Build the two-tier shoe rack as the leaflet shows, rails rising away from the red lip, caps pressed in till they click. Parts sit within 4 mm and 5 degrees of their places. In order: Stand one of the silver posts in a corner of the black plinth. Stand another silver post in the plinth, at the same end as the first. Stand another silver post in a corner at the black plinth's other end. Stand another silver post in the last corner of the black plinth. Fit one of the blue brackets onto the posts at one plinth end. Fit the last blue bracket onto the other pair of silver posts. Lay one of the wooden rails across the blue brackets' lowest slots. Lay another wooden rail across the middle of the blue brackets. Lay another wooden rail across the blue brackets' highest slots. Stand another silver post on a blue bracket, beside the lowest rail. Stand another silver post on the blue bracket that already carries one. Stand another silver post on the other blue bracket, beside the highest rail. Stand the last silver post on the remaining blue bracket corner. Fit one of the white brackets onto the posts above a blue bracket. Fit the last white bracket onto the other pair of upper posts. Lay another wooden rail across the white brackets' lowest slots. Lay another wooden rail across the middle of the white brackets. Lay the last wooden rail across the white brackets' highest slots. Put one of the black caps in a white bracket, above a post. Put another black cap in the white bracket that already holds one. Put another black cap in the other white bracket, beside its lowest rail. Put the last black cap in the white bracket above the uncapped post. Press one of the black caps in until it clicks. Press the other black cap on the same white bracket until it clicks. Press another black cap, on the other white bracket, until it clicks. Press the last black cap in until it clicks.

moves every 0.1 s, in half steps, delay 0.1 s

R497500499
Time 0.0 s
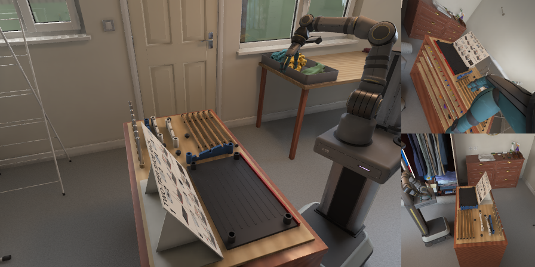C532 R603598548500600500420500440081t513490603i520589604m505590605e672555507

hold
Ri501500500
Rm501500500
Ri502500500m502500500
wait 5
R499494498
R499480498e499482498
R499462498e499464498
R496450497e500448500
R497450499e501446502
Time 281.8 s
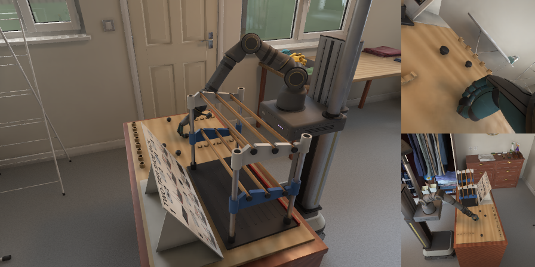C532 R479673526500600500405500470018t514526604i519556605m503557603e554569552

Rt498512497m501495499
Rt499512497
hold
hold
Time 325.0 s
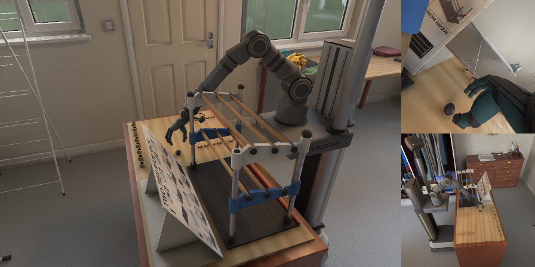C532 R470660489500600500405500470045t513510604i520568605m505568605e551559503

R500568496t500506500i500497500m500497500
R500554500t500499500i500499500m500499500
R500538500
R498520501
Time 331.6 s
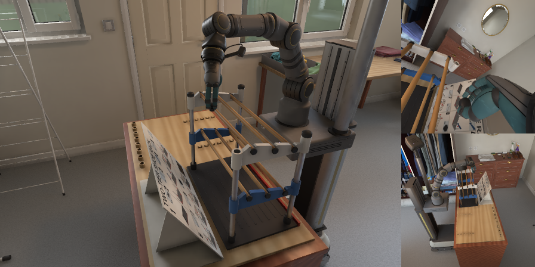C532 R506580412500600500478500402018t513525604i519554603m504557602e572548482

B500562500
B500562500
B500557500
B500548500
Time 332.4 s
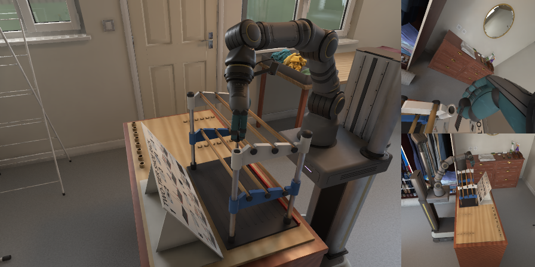C532 R518581374500600500478500402018t513525604i519554603m504557602e584548445

hold
hold
hold
hold
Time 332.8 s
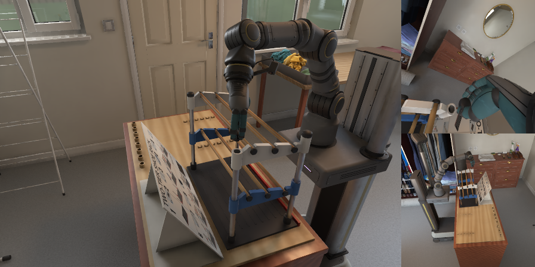C532 R518581374500600500478500402018t513525604i519554603m504557602e584548445

hold
R503520501
R505538502
R507550501
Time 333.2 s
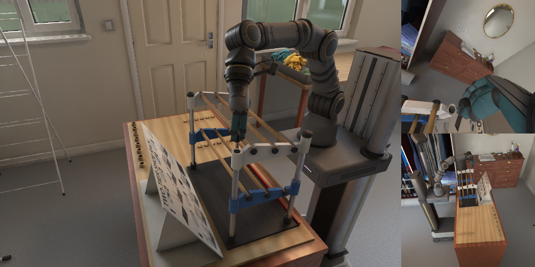C532 R518582374500600500478500402018t513525604i519554603m504557602e584548445

R504546503
R501536502
R499526503
hold
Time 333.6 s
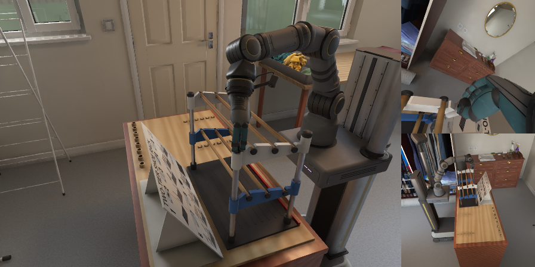C532 R519589374500600500478500403018t513525604i519554603m504557602e585547446

hold
hold
hold
R500498500
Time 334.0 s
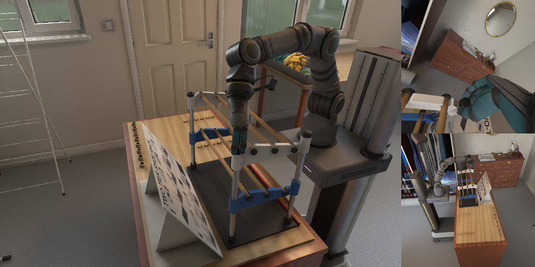C532 R519590374500600500478500402017t512525604i519553603m504557602e585547446

hold
Rt500507498i500497499m500496498
R498500501t500501500i500499500m500499500
Rt500499500i500501500m500501500
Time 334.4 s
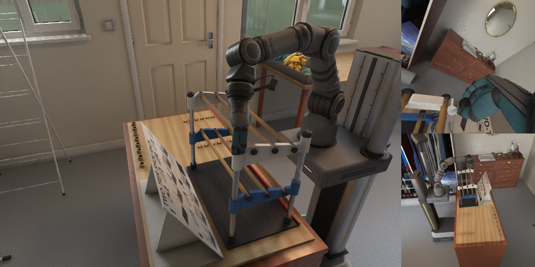C532 R519590374500600500478500403018t512524604i519553603m503557602e585547446

Rt500499500i500502500m500502500
Rt500498500i500502500m500502500
Rt500498500i500503500m500503500
Rt500489500i500510502m500509502
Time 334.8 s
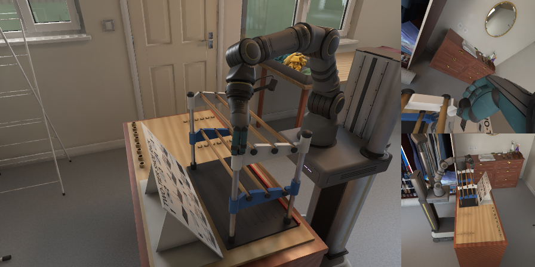C532 R519591374500600500478500402022t512522605i519556603m503559602e585547446

Rt501488500i500511502m501510502
Ri501508501
Ri501504500m502502501
Rm501500501
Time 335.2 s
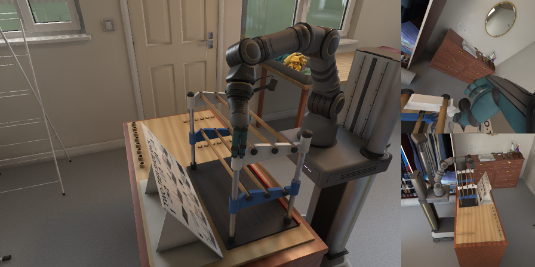C532 R519591374500600500478500402044t513511605i520566605m504569604e585547446

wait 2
R499496503i500501501
R499494503
R499490503
R501480502
R501464502
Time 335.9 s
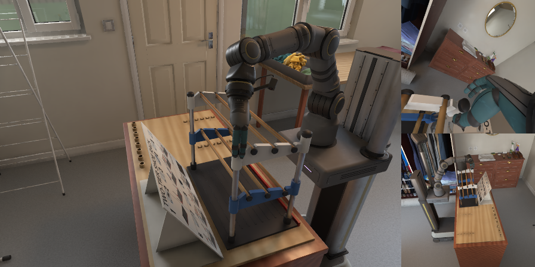C532 R519590374500600500478500403046t513510605i520568606m505568605e585547446

R501458502498506501500
R499464503495520503500
R499476503491534504500
R499484503488544504500
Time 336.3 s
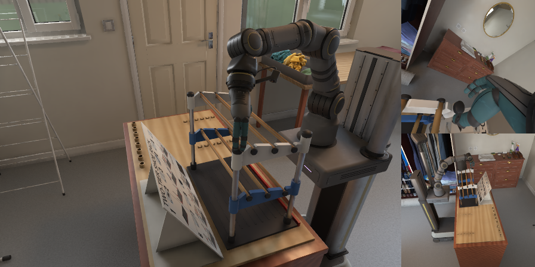C532 R519585374500600499475499403046t513510605i520568606m505568605e586546446

R499488503487548504500
R499490503489548505500
R499490503489548505500
R499490503489548505500
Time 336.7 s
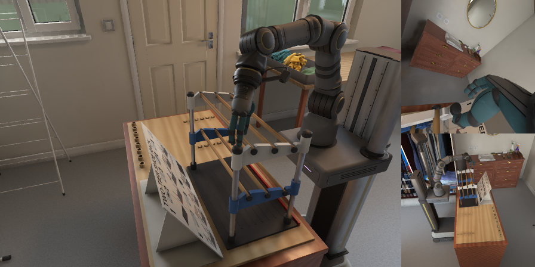C532 R519583374497600494452493412046t513510605i520568606m505568605e592543449

R499490503487548506500
R499490503487548506500
R497492504488548508500
R496496502487548506500
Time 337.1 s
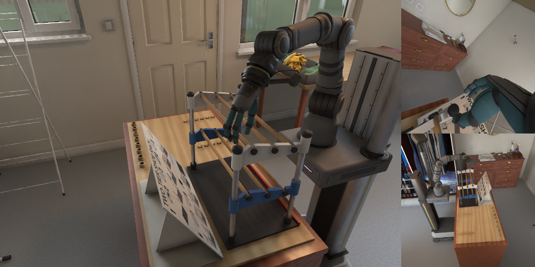C532 R519581374491599489432486428046t513510605i520568606m505568605e598541451

R495500503487548506500
R495502503487548506500
R495504503489546505500
R496504502491538504500
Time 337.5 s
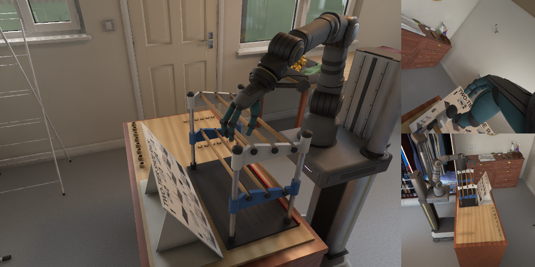C532 R518581375485598486416480450046t513510605i520568606m505568605e601540452

R496504502493530504500
R498502501495520503500
R498502501496514502500
hold
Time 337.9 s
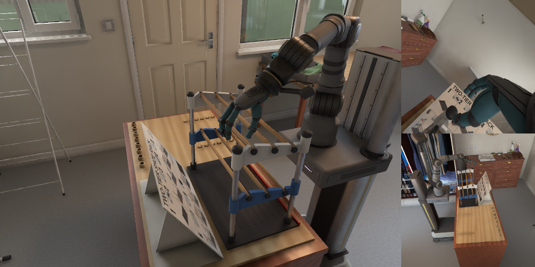C532 R518582374480597485409476467046t513510605i520568606m505568605e602540451

hold
hold
hold
hold
Rt511506501i500507499m500503501
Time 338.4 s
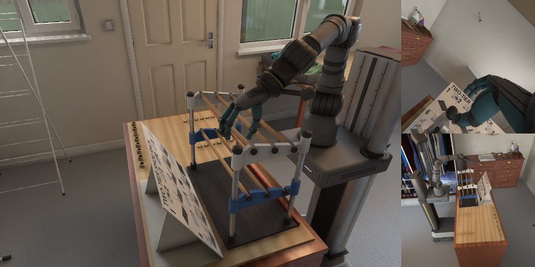C532 R518582374479597485408475470046t513510605i520568606m505568605e602540451

Rt534523495i501525495m500513501
Rt544542482i502537487m500534498
Rt533556467i502541479m499547488
Rt502558461i501528481m498541483
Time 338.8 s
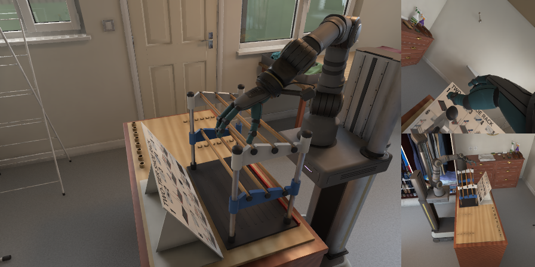C532 R518582374479597485408475470045t553538596i522598598m505592606e602540451

Rt487540472
Rt488520485i500505494
Rt494505497i498495506m500497502
Rt498491506i493471521m499469515
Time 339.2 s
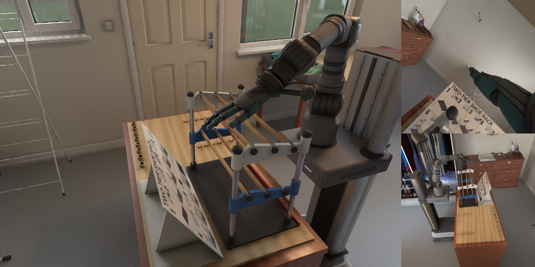C532 R518582374479597485408475470023t550586562i522619583m503624590e602540451

Rt493478511i491443525m500429504
Rt483466509i494436515m502423474
Rt473461498i499452503m502448459
Rt479472495
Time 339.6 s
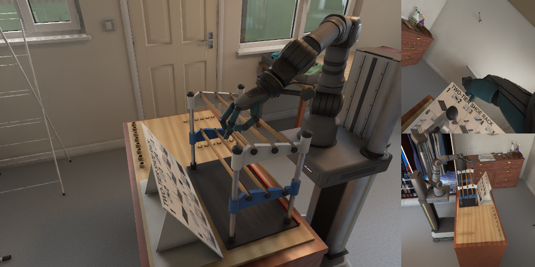C532 R518582374479597485408475470000t536561574i513560608m504545585e602540451

Rt487483497
Rt495495498i500496499m500499495
R497500504t497496498i500496499
R497512504i500496499
